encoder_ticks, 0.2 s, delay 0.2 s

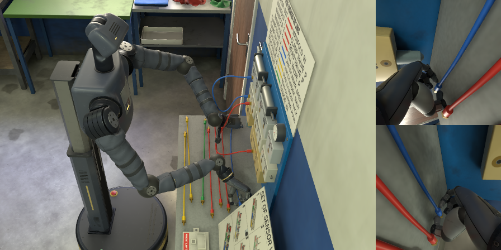R joints 26 11 -33 76 -27 -74 16, 618 -256 821, 4 -67 -74, 100 5 0, 10, tips 17 29 106, 18 65 107, 6 43 74, -10 41 66, -22 39 59. L joints 66 26 -105 77 20 -82 64, 603 254 821, -2 67 -74, -100 -3 0, 10, tips 17 -29 106, 18 -65 108, 7 -44 74, -10 -40 66, -21 -39 59. Torso joints 758. Base. Camera 407 -1213 2197, -2 73 -68, 100 4 1
2349,2179,1677,2917,1737,1210,2233,10,17,29,106,18,65,107,6,43,74,-10,41,66,-22,39,59,2802,2344,850,2928,2276,1114,2773,10,17,-29,106,18,-65,108,7,-44,74,-10,-40,66,-21,-39,59,758,0,0,2048

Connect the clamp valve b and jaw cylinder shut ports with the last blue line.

2350,2179,1676,2914,1737,1211,2234,3,17,34,106,18,61,107,6,43,74,-10,41,65,-21,39,59,2801,2344,850,2926,2278,1116,2772,4,17,-33,106,18,-61,108,7,-44,74,-10,-40,66,-21,-39,60,757,0,0,2048
